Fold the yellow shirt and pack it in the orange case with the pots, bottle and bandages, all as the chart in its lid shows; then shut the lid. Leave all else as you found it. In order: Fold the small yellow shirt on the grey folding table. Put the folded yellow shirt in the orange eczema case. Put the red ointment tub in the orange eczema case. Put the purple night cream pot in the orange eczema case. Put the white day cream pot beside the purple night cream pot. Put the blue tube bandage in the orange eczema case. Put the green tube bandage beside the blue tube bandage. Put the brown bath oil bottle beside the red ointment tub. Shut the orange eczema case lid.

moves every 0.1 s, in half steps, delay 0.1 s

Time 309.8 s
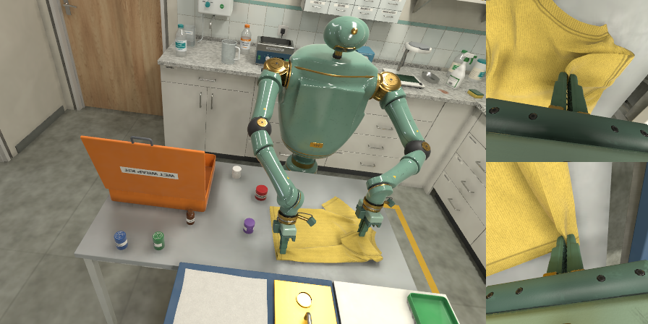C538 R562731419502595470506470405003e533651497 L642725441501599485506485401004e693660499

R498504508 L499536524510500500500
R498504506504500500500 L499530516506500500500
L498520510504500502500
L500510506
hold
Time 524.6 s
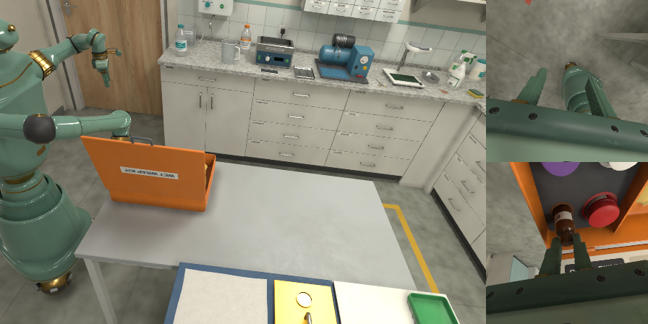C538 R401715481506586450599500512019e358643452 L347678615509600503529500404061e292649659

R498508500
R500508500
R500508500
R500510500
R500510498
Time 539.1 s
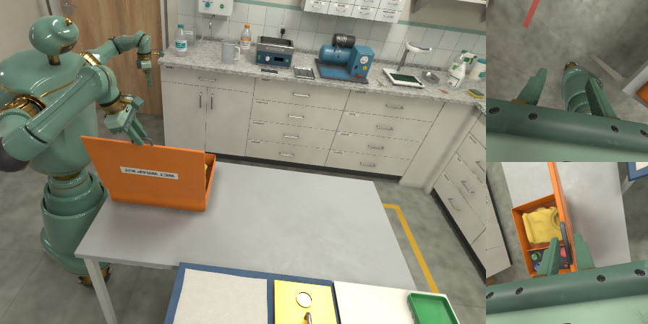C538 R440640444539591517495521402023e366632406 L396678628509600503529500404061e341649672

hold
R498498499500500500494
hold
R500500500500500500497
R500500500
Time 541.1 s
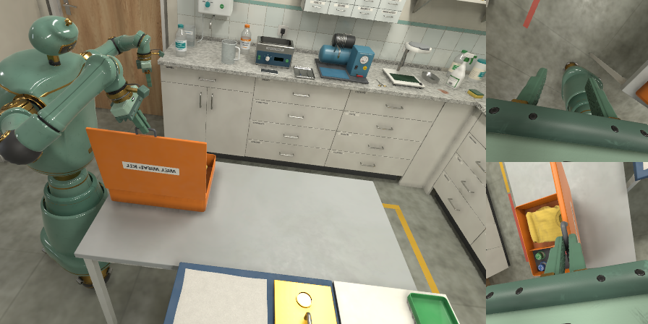C538 R440638455539591513495517402008e372628410 L396678628509600503529500404061e341649672

R503498549496500501500
R503500549
R503502549498498501500
R502502547496500501500
R502504547496500501500
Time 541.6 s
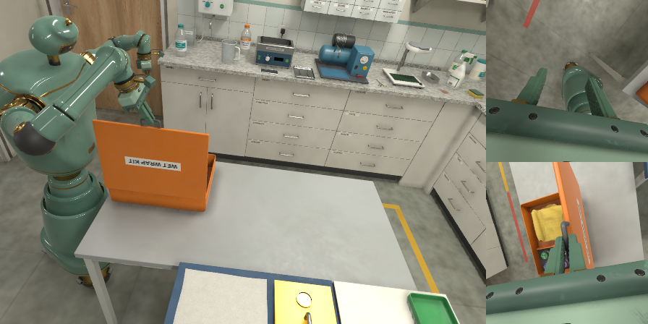C538 R441637467538592510495513401008e379625416 L396678628509600503529500404061e341649672

R502506547498500501500
R502506545498500501500
R502508545496500501500
R502510547496500499500
R502512547
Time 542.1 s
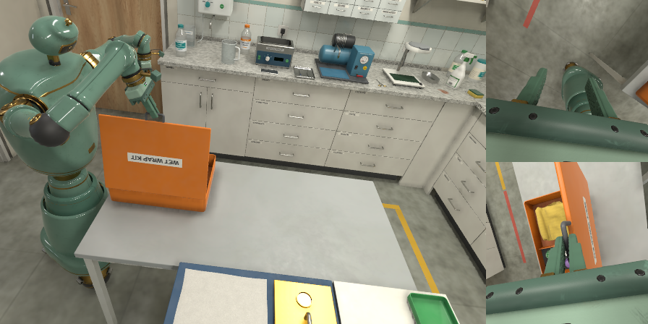C538 R442639481538592506495508400008e385622424 L396678628509600503529500404061e341649672

R501512543498500501500
R501514543496500501500
R502516545496500501500
R501516543496500501500
R501518541
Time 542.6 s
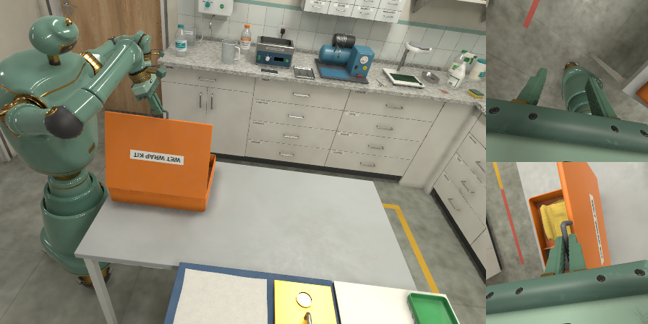C538 R442643493538593502495504400008e391621432 L396678628509600503529500404061e341649672

R501518541498500501500
R501520541496500501500
R501522541496500501500
R501524541496500501500
R500524537
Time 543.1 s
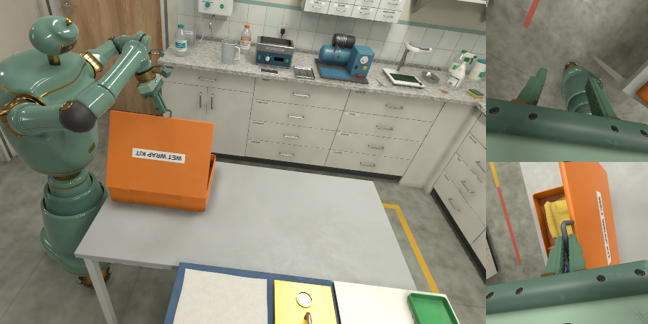C538 R443648505537593498495500400008e396621441 L396678628509600503529500404061e341649672

R499518529498500501500
R499512519
R498506509
hold
hold
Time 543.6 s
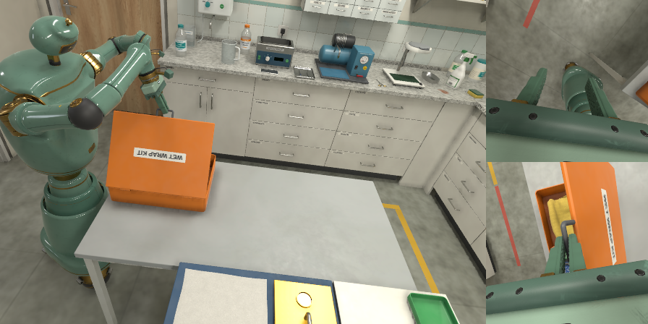C538 R443652510537593497495499400008e399622447 L396678628509600503529500404061e341649672

R499504504499500498500
R499508513
R500516523498502499500
R499520529496502501500
R500524531496500501500
R500526533498500499500e514518529
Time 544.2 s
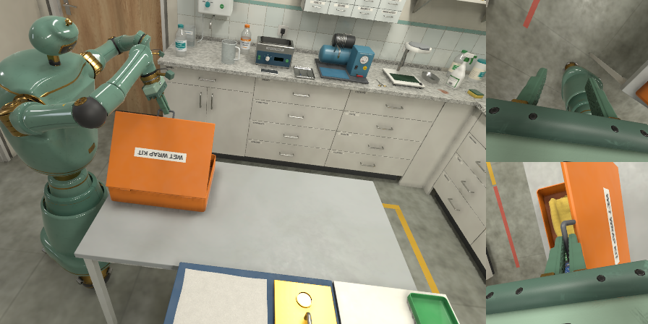C538 R444655515537593495495496400008e401623451 L396678628509600503529500404061e341649672

R500526531498500499500
R499526529498502501500
R499528529498502501500
R499530529496500501500
R501530527496500499500
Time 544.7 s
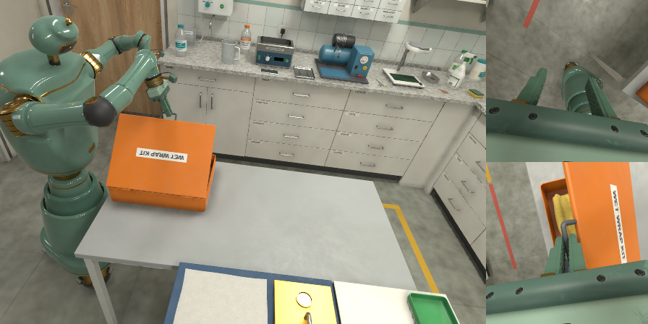C538 R444663523537592492495493400008e404626459 L396678628509600503529500404061e341649672

R501532527498502499500
R501532527498502501500
R500532525498502501500
R500532523498500499500e504508524
R500534523496500499500e502504522
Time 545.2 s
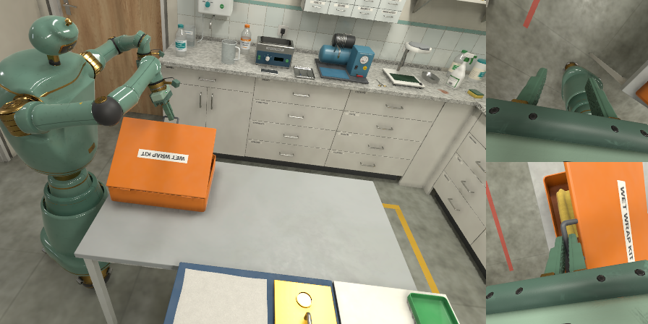C538 R444672530537592488495489401008e406630467 L396678628509600503529500404061e341649672

R499534521
R499536521498502499500
R501536518498502499500
R501536518496502499500
R500536516e500504525
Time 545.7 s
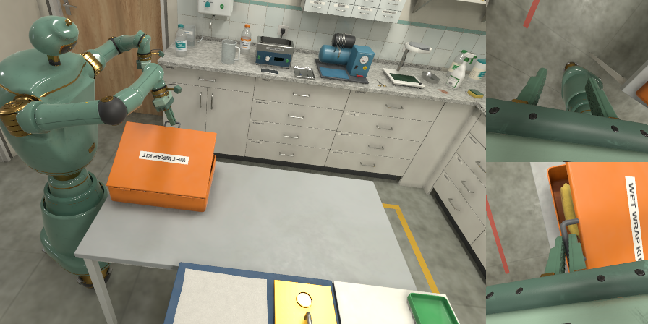C538 R445681536537592485495486401008e407634474 L396678628509600503529500404061e341649672

R500538515498502501500e501510520
R500538515498502499500e502516522
R499540513496502499500e502522522
R499538511
R501540510498502499500
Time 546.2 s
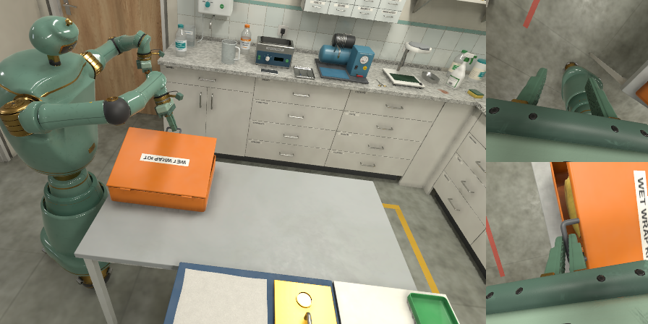C538 R445692540537591481495482402008e407637480 L396678628509600503529500404061e341649672

R500540508496502499500
R500538508
R499530504498502501500e498504517
R499520502
hold
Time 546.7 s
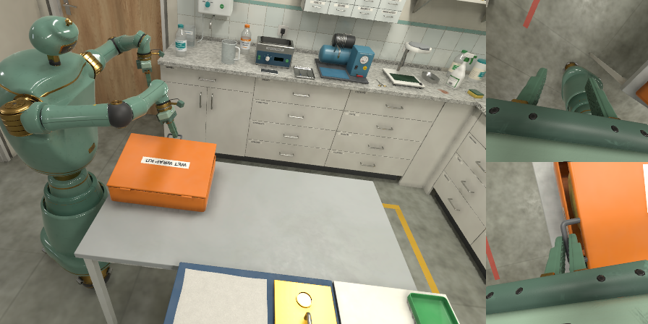C538 R445703543536591479495479402008e407642485 L396678628509600503529500404061e341649672

R499502498499502498500
hold
hold
R499500498
R500506500
R500510500
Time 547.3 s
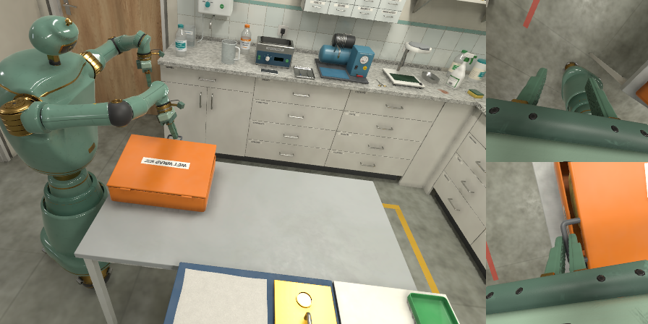C538 R445704543537591478496478402008e407642486 L396678628509600503529500404061e341649672

R500510500498502499500
R500510500
R500510500
R500512500
R500512500
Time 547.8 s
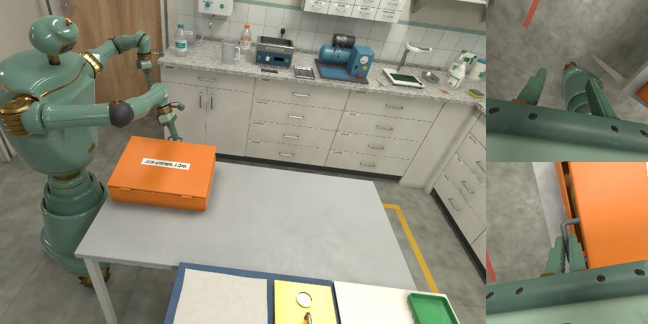C538 R445706544537590477495477403008e407644487 L396678628509600503529500404061e341649672

R500510500499504498500
R500510500498504499500
R500510500
R500512500
R500512500
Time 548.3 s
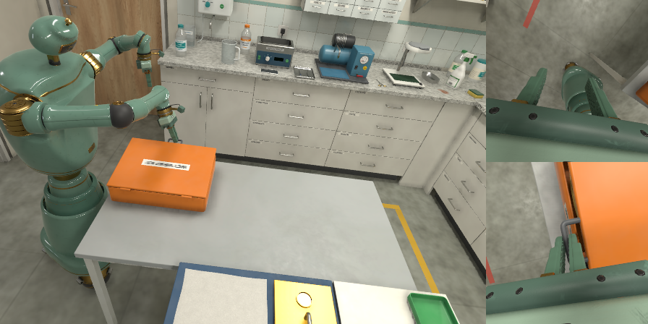C538 R445710544536590476495476403008e407646489 L396678628509600503529500404061e341649672

R500510500
R500510500499502498500
R500512500
R499512498498502499500
R499510498
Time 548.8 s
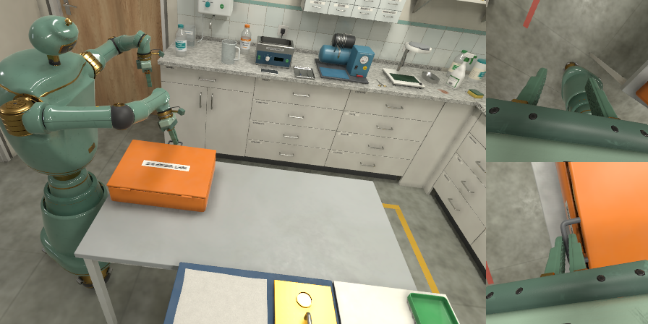C538 R445713544536590475495476403008e407648489 L396678628509600503529500404061e341649672

R499510498
R499510498
R501510498
R501510498
R501510498498502499500
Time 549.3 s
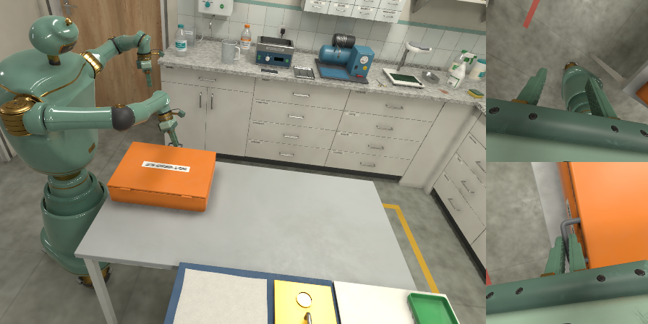C538 R445716544536590475495475403008e406650490 L396678628509600503529500404061e341649672

R501512498
R501512498
R499500498500500500500
hold
hold
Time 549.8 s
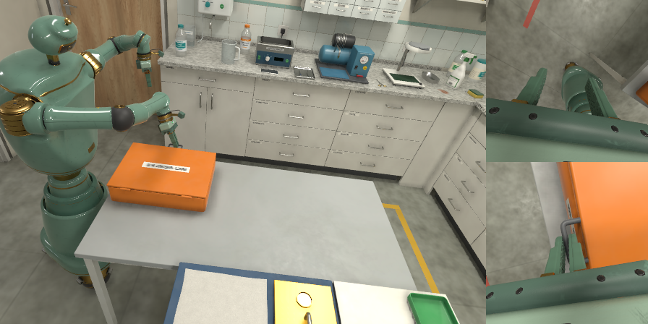C538 R445717544537589474496474404008e406650491 L395678628509600503529500404061e341649672

hold
hold
hold
R501498498500504500510
R501498498500504500507
hold
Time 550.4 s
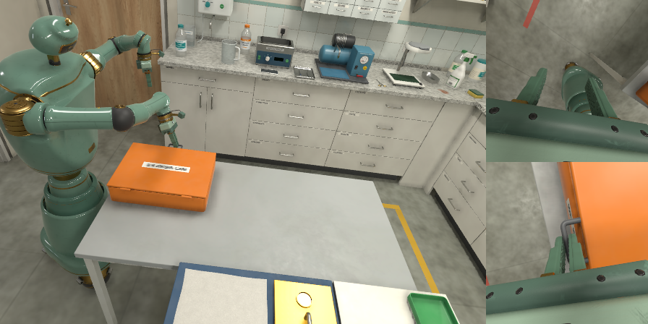C538 R445717544537589474496474404008e406650491 L396678628509600503529500404061e341649672

hold
R498500501
hold
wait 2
R493488504
R486472508500500500504
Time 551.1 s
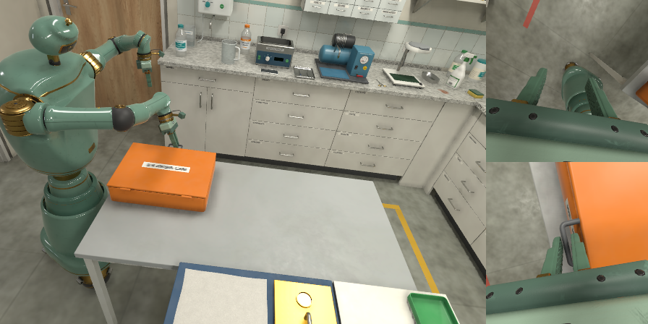C538 R445717544536589473494474404015e406650491 L396678628509600503529500404061e341649672

R479452514
R475438517500500500511
R477426516
R481422513500500500510
R480430511
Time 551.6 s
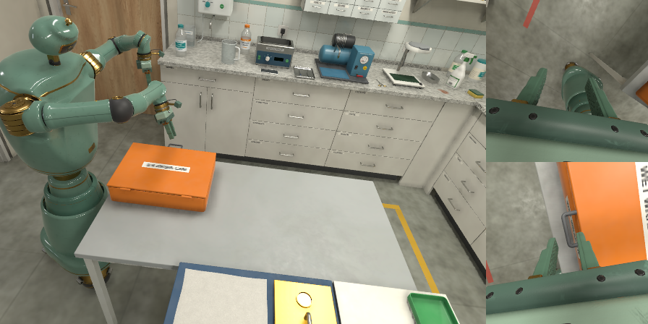C538 R441706547536589474494474404030e405641493 L396678628509600503529500404061e341649672

R479442506500500500508
R474454495
R469462483502500501507
R463468468505500503500
R458470457507500504508
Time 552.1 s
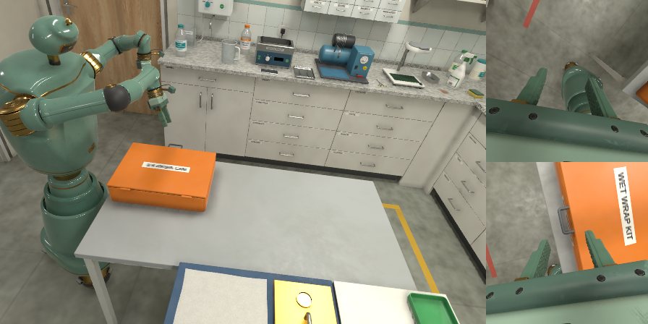C538 R434689548536590475494475403055e404630490 L396678628509600503529500404061e341649672

R455472446508502506500
R453476438508502506507
R453478430508502506500e502500413
R453480425508500506507
R452480422508500508500
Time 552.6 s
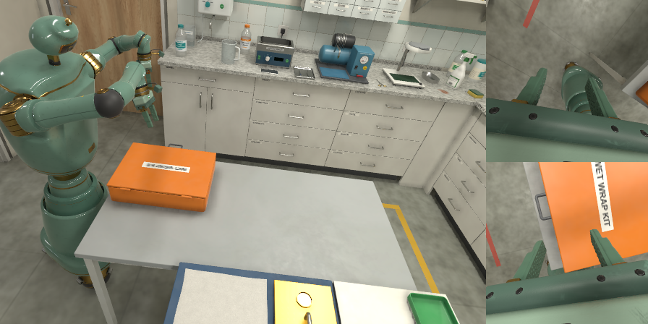C538 R422682533533593482495482402070e405627471 L396678628509600503529500404061e341649672

R456482421508502508508
R460482420508502506500
R465482422506502507505
R470482425505502505500
R475482430503500505503
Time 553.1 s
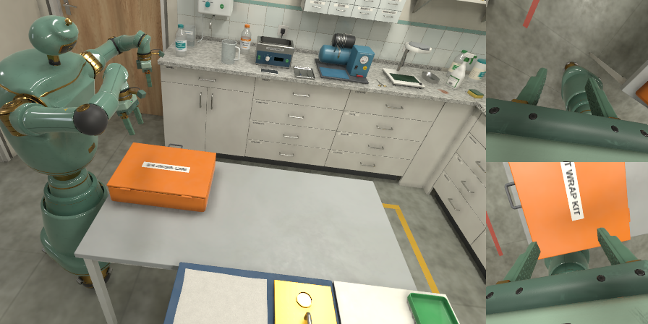C538 R410676512527596490495490401090e400627446 L396678628509600503529500404061e341649672

R477482429503500505500
R480482431503502505503
R482482430503502503500
R482482430503500503503
R480484431503500505500
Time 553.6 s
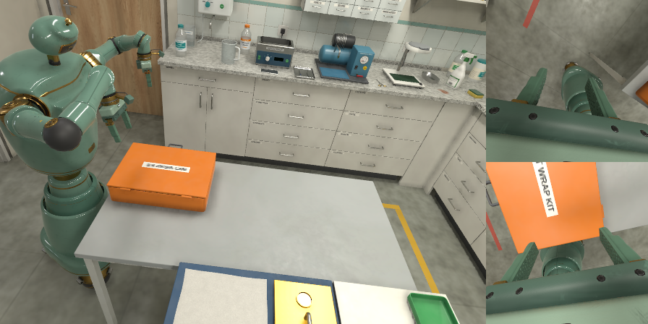C538 R405672495524597493495494400096e389628425 L396678628509600503529500404061e341649672

R481484428503500505504
R481484428
R481482428501500504503
R481484428503500503500
R483484426503502503503
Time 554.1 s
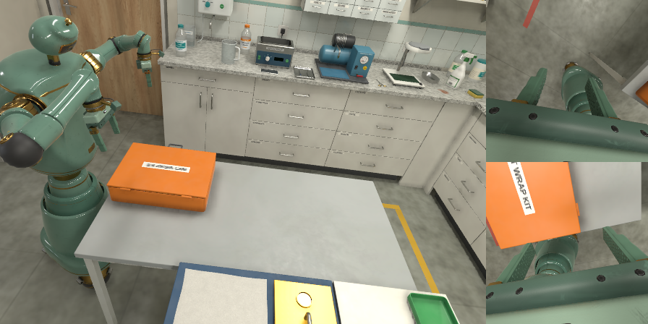C538 R400668476521598497495498400106e370631408 L396678628509600503529500404061e341649672

R482486424
R485486427501500502500
R488490445501500502500
R492494463
R497498480
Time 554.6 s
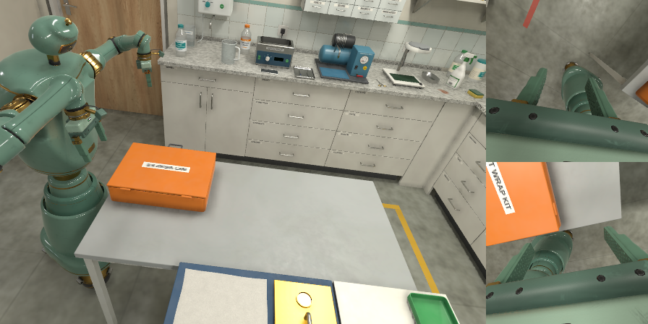C538 R395663456519598500495501400109e350636398 L396678628509600503529500404061e341649672

hold
hold
hold
hold
hold
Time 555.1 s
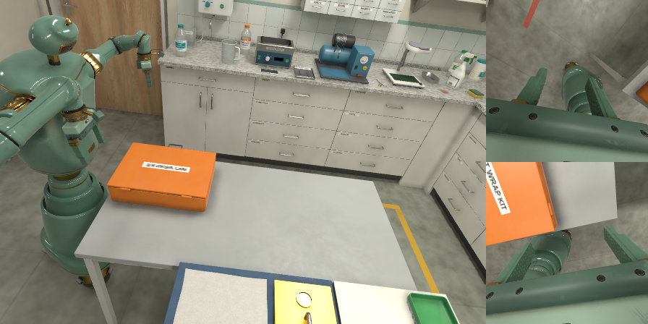C538 R395663453518598499495500400109e348636398 L396678628509600503529500404061e341649672

hold
hold
hold
hold
hold
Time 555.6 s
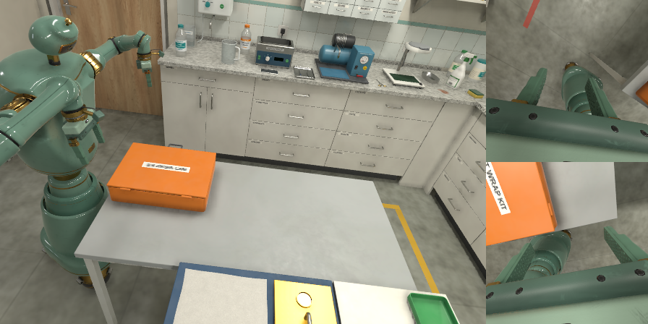C538 R395663453518598499495500400109e348636398 L396678628509600503529500404061e341649672

done
